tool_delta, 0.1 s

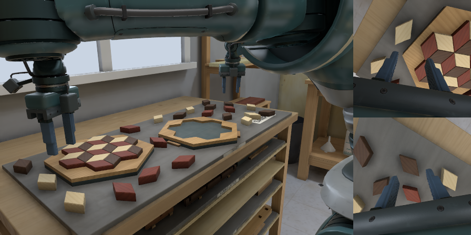R 247 220 1191, 1 99 15, 100 -1 0, 51. L -259 210 533, 0 100 0, 24 0 97, 51. Base. Camera 314, -1 28 96, 100 2 0

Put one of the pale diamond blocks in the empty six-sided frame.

R508496512499502504500 L520477514500501491500 B500500500
